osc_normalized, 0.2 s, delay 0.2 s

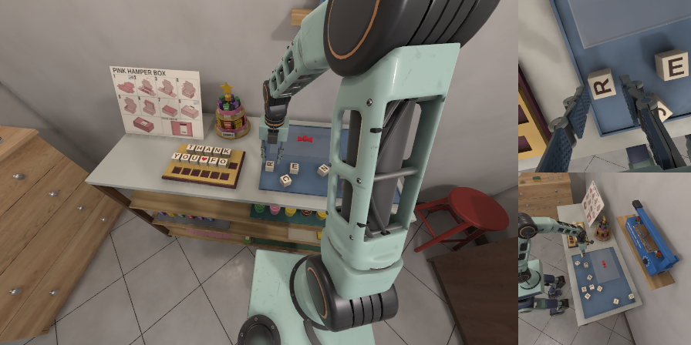R 460 151 896, 0 -1 -100, -1 -100 0, 43. Base. Camera -7 144 1431, 59 7 -81, 12 -99 0

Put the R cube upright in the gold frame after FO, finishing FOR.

[-0.003, 0.002, -0.074, 0.000, 0.000, 0.000, 0.38, 0.000, 0.000, 0.000]
